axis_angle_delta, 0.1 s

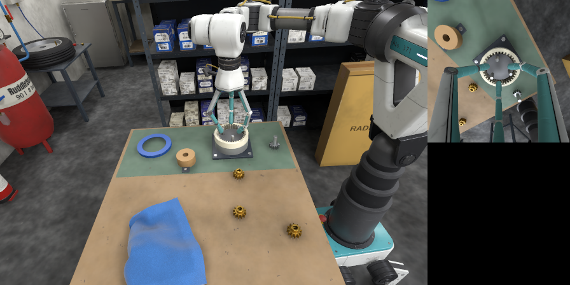R 477 -131 902, 0 0 -100, -96 -29 0, 49, tips 0 -32 199, 27 15 199, -26 15 199. Base. Camera 579 491 1374, -5 -76 -65, -99 12 -6

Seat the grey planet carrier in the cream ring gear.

position: 0.0 -0.1 0.1; rotation: 0.01 0.01 -1.00 10.0; gripper: 7.7; thumb: 0.0 -1.5 0.0; index: 1.4 0.8 0.0; middle: -1.4 0.8 0.0
base: 0.0 0.0 0.0
